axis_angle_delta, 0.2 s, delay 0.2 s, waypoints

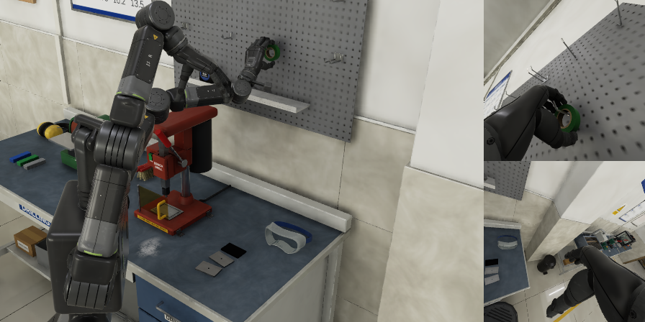R 298 52 706, 0 0 -100, 100 0 0, 96, tips 15 -12 123, 21 106 124, 4 106 125, -13 107 122, -28 104 102. L 587 699 639, 67 74 -4, 9 -13 -99, 60, tips 15 -9 124, 21 -83 125, 4 -84 126, -13 -77 121, -28 -80 109. Camera 242 -1190 1152, 11 89 -45, 99 -12 2

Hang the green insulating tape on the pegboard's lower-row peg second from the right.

right position: -0.1 0.0 0.0; rotation: 0.98 -0.22 -0.02 0.1
left position: -0.4 -0.4 0.0; gripper: 9.3; thumb: 0.0 1.7 0.0; index: 0.0 -1.9 0.0; middle: 0.0 -1.8 0.0; ring: 0.1 -2.5 0.0; little: 0.0 -2.0 -0.4
